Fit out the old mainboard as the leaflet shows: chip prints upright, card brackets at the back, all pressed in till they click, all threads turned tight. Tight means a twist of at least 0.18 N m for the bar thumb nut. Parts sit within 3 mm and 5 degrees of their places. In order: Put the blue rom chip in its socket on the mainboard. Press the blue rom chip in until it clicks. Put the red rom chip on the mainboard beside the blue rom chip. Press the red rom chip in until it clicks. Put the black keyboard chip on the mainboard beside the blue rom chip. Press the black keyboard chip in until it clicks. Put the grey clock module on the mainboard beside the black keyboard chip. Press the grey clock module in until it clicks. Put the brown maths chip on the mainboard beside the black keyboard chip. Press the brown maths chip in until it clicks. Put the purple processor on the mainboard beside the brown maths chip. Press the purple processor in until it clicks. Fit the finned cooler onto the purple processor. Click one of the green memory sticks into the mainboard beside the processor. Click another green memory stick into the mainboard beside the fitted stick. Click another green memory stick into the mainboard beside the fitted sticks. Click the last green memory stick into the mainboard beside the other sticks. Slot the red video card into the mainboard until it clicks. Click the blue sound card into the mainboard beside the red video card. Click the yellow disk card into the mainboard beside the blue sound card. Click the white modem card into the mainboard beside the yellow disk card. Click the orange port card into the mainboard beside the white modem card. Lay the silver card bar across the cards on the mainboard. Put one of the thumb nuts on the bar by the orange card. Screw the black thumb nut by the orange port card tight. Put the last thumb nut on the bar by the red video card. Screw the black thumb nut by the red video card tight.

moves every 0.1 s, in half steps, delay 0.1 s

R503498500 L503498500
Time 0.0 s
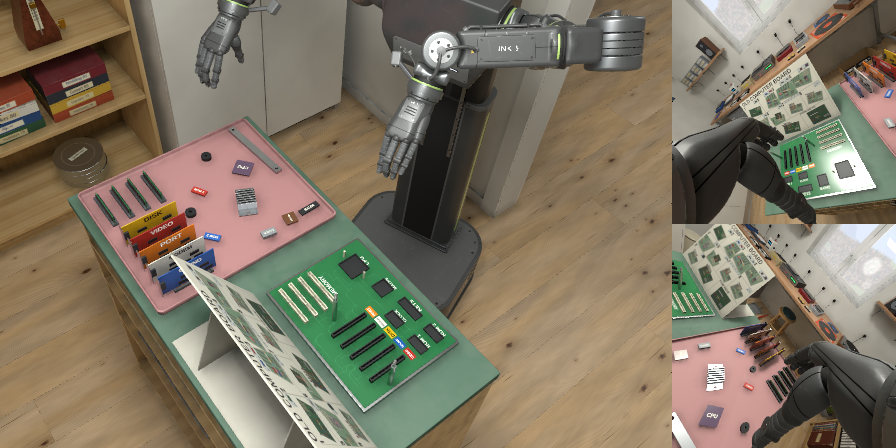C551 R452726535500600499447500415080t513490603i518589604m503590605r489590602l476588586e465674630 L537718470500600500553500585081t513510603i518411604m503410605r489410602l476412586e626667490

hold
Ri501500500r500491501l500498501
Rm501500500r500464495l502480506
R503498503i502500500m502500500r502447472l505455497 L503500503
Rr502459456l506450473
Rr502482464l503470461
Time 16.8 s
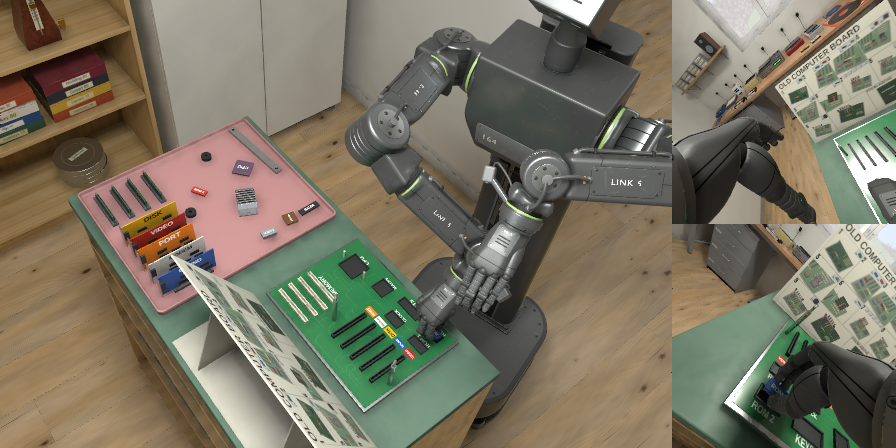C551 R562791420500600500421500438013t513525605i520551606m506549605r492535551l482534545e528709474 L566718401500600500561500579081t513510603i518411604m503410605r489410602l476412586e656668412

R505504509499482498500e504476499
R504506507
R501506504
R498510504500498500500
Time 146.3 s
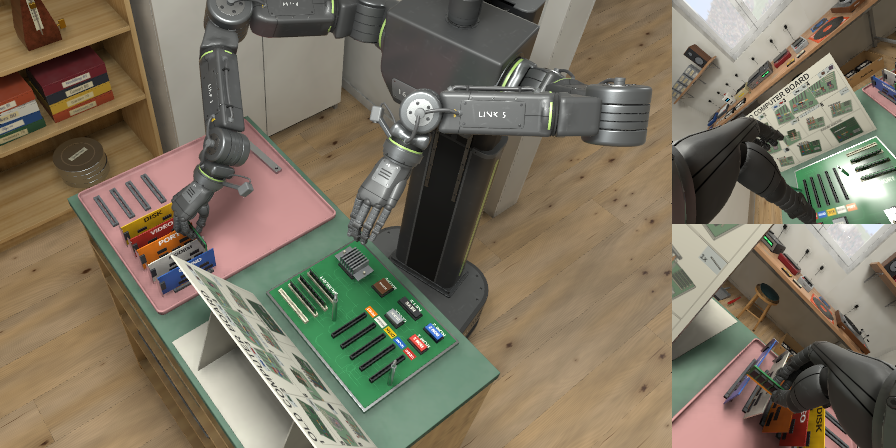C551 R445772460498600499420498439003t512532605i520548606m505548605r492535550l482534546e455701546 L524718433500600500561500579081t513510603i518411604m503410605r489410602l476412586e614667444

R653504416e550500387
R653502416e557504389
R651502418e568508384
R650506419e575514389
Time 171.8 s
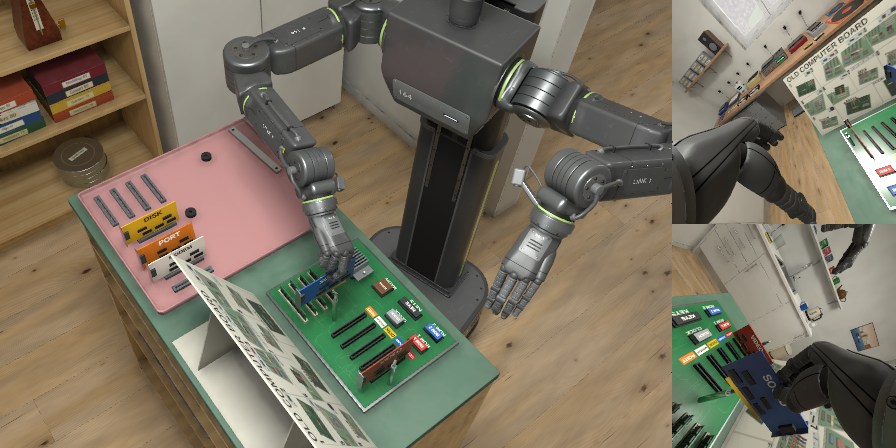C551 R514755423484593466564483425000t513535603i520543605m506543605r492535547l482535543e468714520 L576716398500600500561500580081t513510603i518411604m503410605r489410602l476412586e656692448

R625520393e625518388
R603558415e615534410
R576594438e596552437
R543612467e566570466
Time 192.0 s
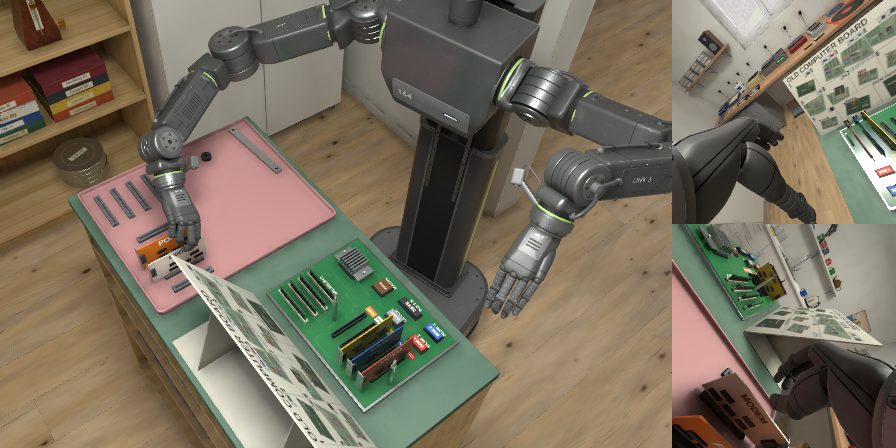C551 R432776459486592464565481426013t513527604i520552605m505552605r491534555l482533550e454731557 L576716398500600500561500579081t513510603i518411604m503410605r489410602l476412586e656692448

R491504508
hold
hold
hold
R500510503
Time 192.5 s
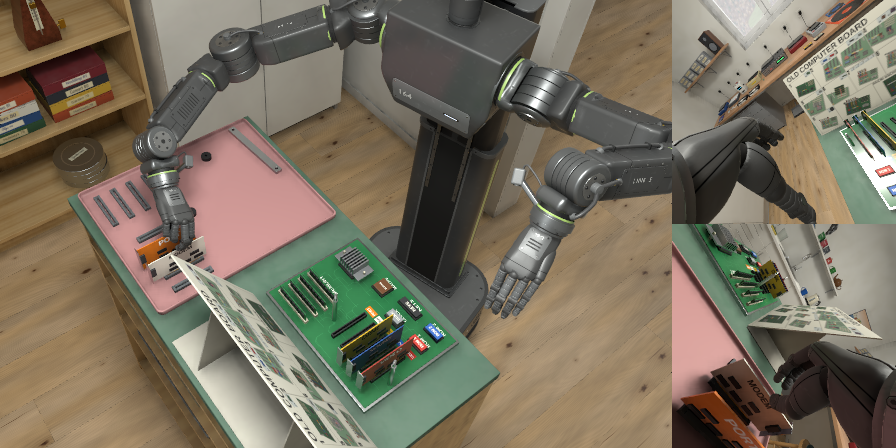C551 R431777460485592464565481426013t513527604i520552605m505552605r491534555l482533550e454732557 L576716398500600500561500579081t513510603i518411604m503410605r489410602l476412586e656692448

R500520503
R501528502e502508487
R501528502t500501501i500498500m500497500
R501526502t500503501i500495500m500495500
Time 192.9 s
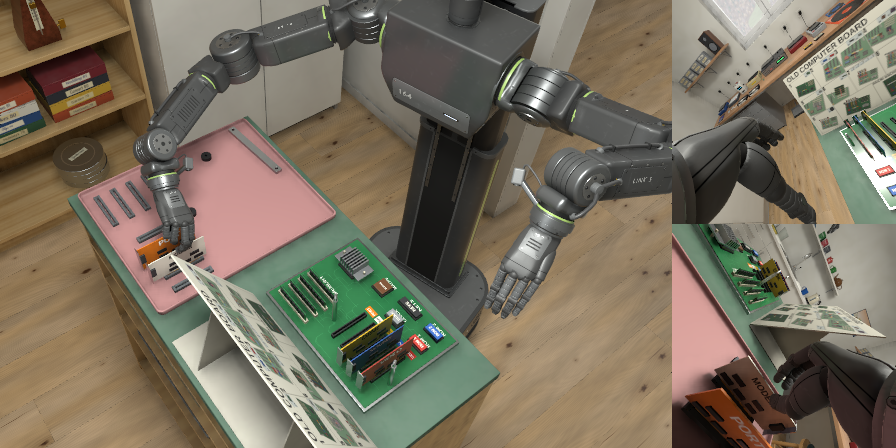C551 R431780460485592464565482426013t513527604i520552605m505552605r491534555l482533550e454733556 L576716398500600500561500579081t513510603i518411604m503410605r489410602l476412586e656692448

R501520502t500504500m500495500
R501514502t500506500i500495500m500495500
Rt500505500i500495500m500495500
Rt500505500i500495500m500495500
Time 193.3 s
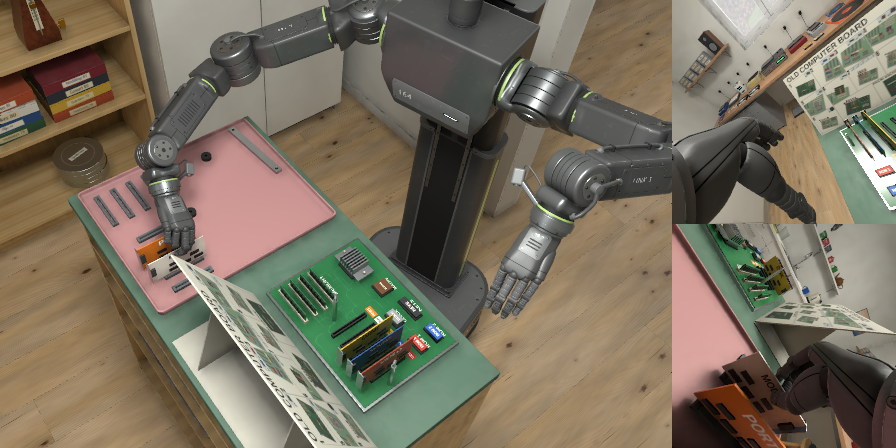C551 R431783460485592464565482426002t513532605i520546605m505546605r491534555l482533550e455734555 L576716398500600500561500579081t513510603i518411604m503410605r489410602l476412586e656692448

Rt501508497i499496498m500496498
Rt503525488i497489495m499489493r500500498l501500499
Rt506538474i495482490m498482487l501500498
Rt507540470i494480488m499480485r500500497
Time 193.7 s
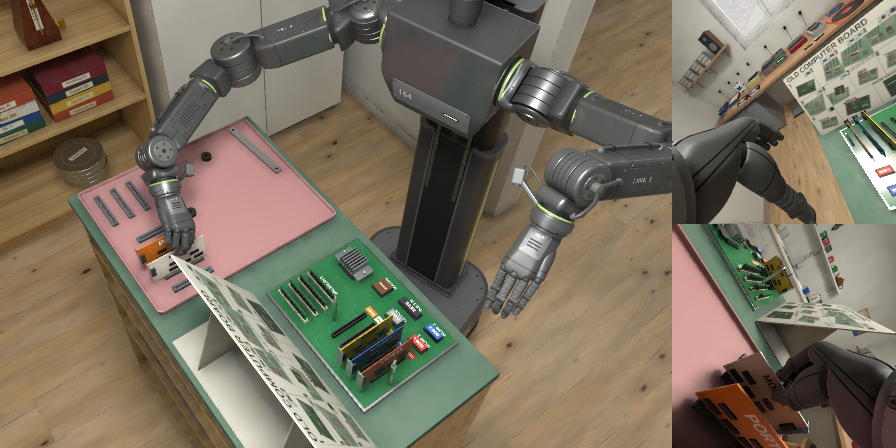C551 R431783460485592464565482426000t512535604i521544605m504544605r491534554l482533549e455734555 L576716398500600500561500579081t513510603i518411604m503410605r489410602l476412586e656692448

Ri494479488m499479485l500500498
Rt507538472i495478487r500500498l500500498
Rr500500498
R503496503r500500498l501501498
hold
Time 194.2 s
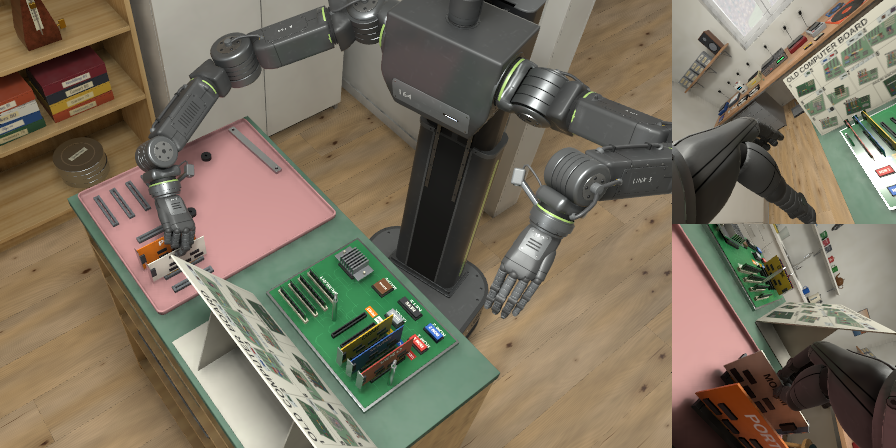C551 R431783460485592464565482426000t512536603i519544605m505544605r492534551l482534546e455734555 L576716398500600500561500579081t513510603i518411604m503410605r489410602l476412586e656692448

Ri495478487r500500498l500500498
hold
hold
R501492502r500501499l500501499
R501484502
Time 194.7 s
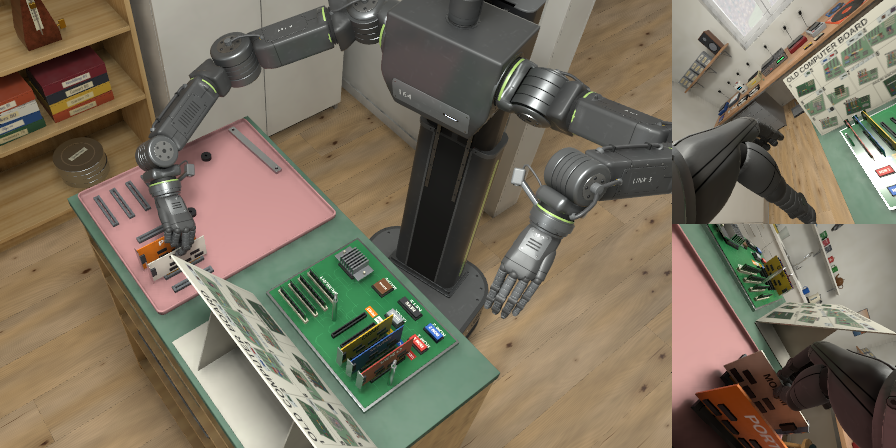C551 R431783460485592464565482426000t512536603i520544605m505544605r492534549l482534544e455734556 L576716398500600500561500579081t513510603i518411604m503410605r489410602l476412586e656692448

R501472502
R504460502
R517444501r500501499
R534432499
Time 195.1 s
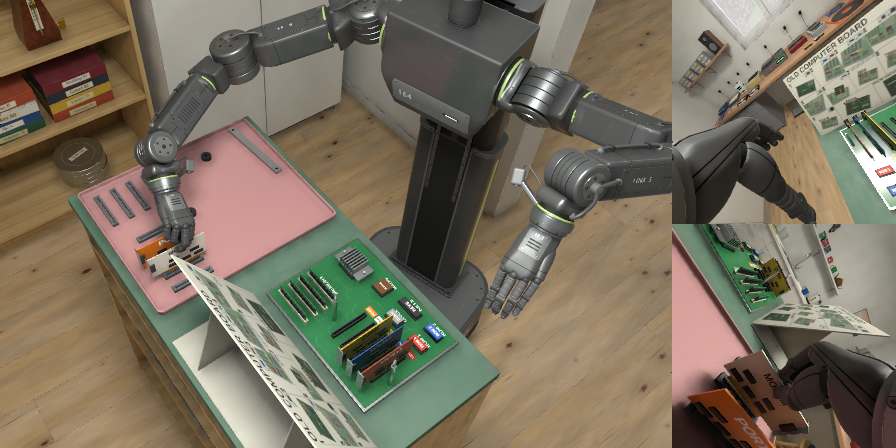C551 R431778460485592464565482426000t513536603i520544605m505544605r492535548l482535543e454732557 L576716398500600500561500579081t513510603i518411604m503410605r489410602l476412586e656692448

R574432496
R615440492e488464532
R647454491e490464528
R664464489
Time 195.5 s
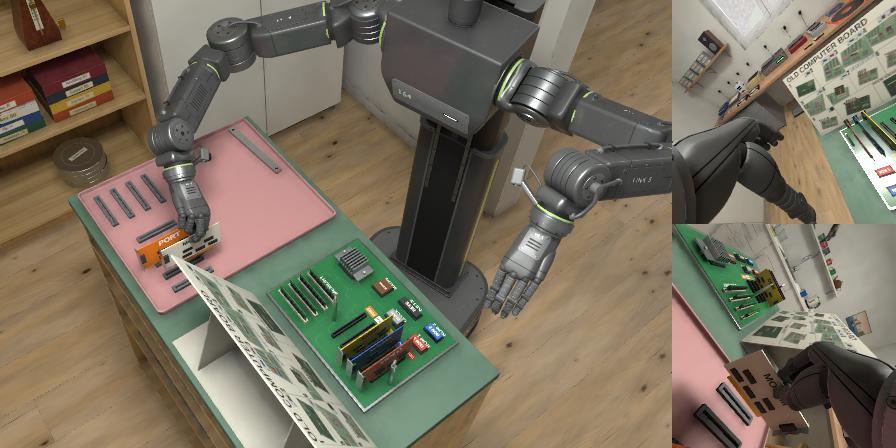C551 R445768458484592465564482426000t513536603i520544605m505544605r492535547l482535543e452726562 L576716398500600500561500579081t513510603i518411604m503410605r489410602l476412586e656692448

R671472488
R673474484
R672472477
R669470468e505480442
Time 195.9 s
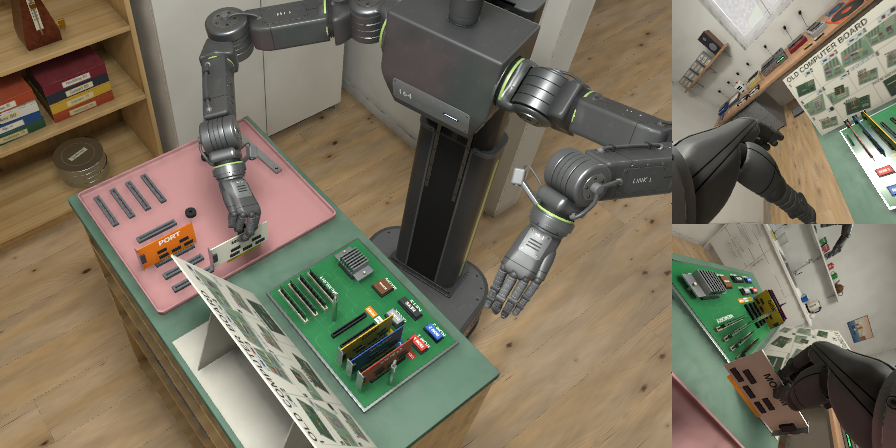C551 R471764456484592465564482426000t513536603i520544605m505544605r492535547l482535543e451722561 L576716398500600500561500579081t513510603i518411604m503410605r489410602l476412586e656692448

R666468458m498478484r500501499e514486416
R659468445e522488398
R651464429499498498500
R639464413
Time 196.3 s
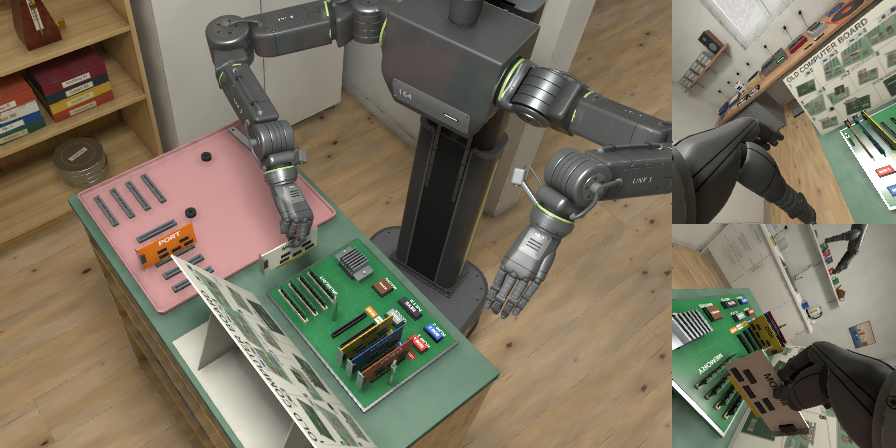C551 R496760448485592465565482426000t513536603i520544605m505544605r492536547l482535543e454720547 L576716398500600500561500580081t513510603i518411604m503410605r489410602l476412586e656692448

R627462396
R615466383499500498500
R606484378e588496367
R594512383e594508380
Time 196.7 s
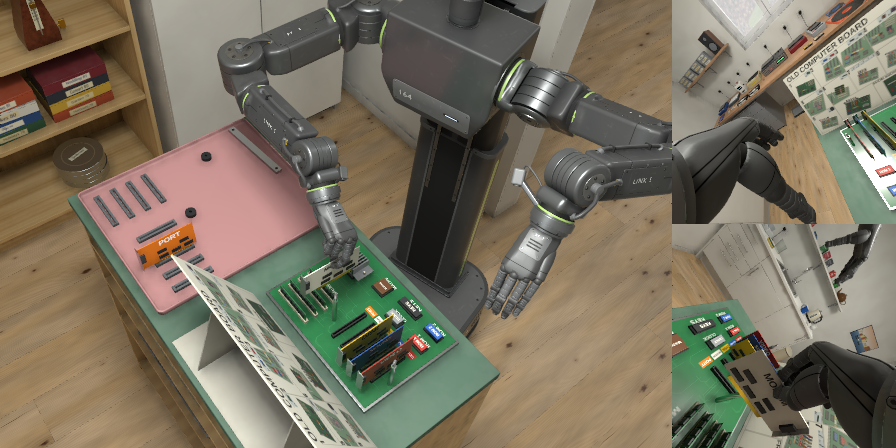C551 R515755431486593465565482426000t512536603i520544605m505544605r492536547l482535543e465719525 L576716398500600500561500580081t513510603i518411604m503410605r489410602l476412586e656692448

R569562412e579532414
R543604446e558560451
R520618477e537566478
R506608495
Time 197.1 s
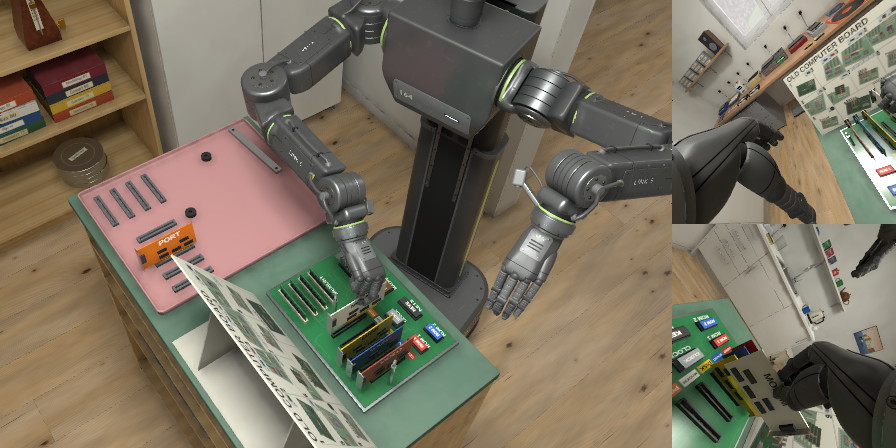C551 R525767419486593465565482426000t512536603i520544605m505544605r492536547l482535543e475725514 L576716397500600500561500579081t513510603i518411604m503410605r489410602l476412586e656692448

R500572503
R498540504
hold
hold
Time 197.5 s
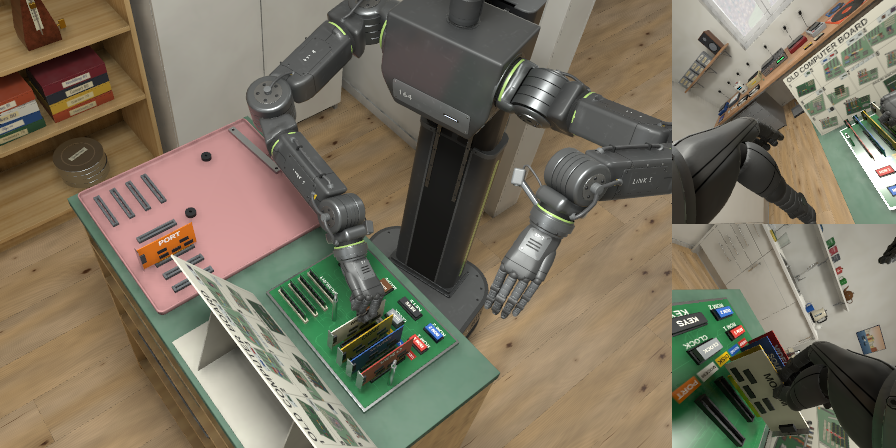C551 R525776419486592464565481426000t512536603i520544605m505544605r492536547l482535543e477730515 L576716398500600500561500579081t513510603i518411604m503410605r489410602l476412586e656692448

hold
Rt506537473
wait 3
R498498504
hold
hold
R500504503499496498500
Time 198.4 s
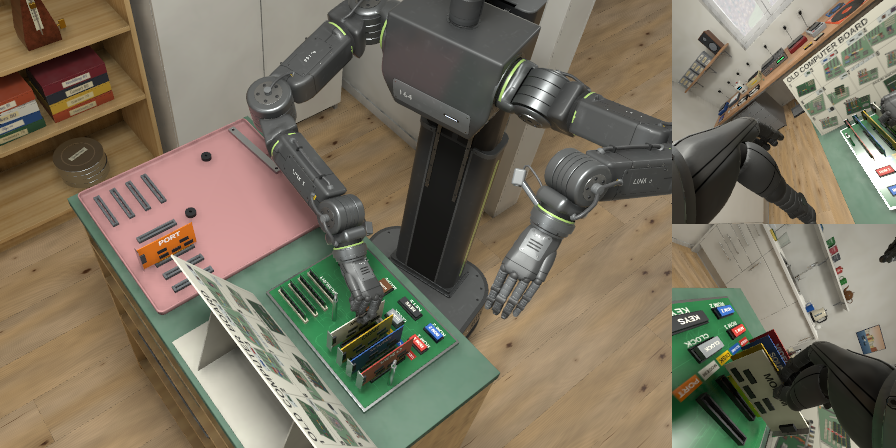C551 R524777419486592464565481426000t512536603i520544605m505544605r492536547l482535543e477730515 L576716398500600500561500579081t513510603i518411604m503410605r489410602l476412586e656692448

R500508503497494500500
R500512503
R500512503
R500510503
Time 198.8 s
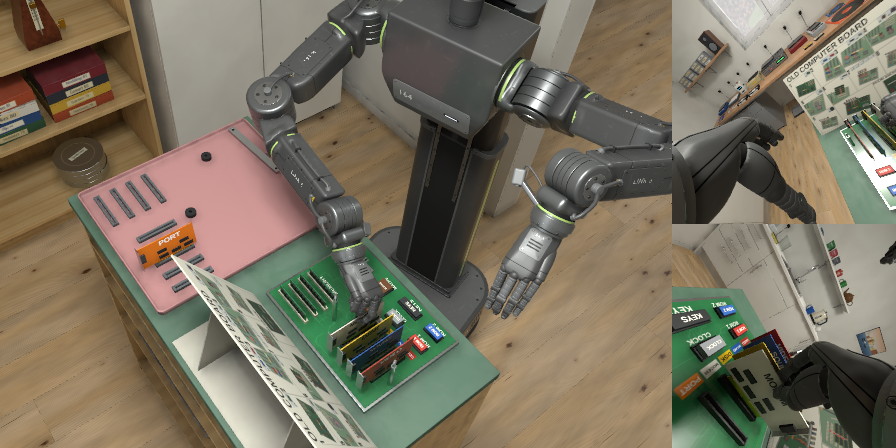C551 R524778418487592463567481428000t512536603i520544605m505544605r492536547l482535543e477731515 L576716398500600500561500579081t513510603i518411604m503410605r489410602l476412586e656692448

R500508503
hold
hold
hold
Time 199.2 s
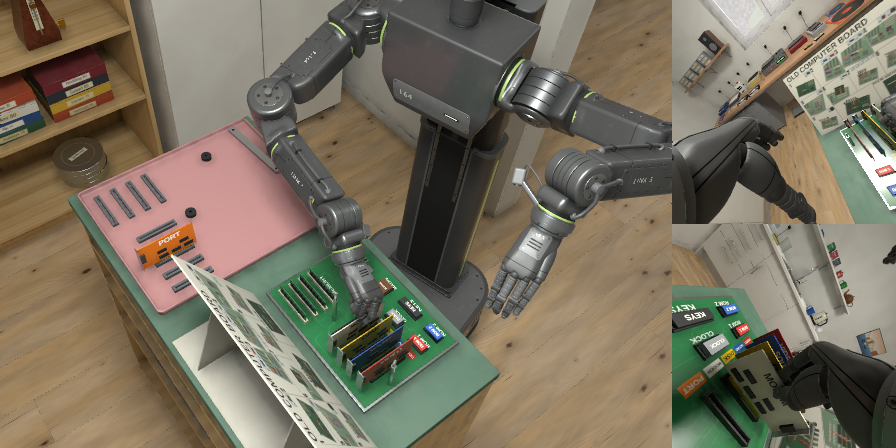C551 R525779419487592463567480428000t512536603i520544605m505544605r492536547l482535543e477732515 L576716398500600500561500579081t513510603i518411604m503410605r489410602l476412586e656692448

R498508501
R498512501
R496516501
R496518501
R494522500
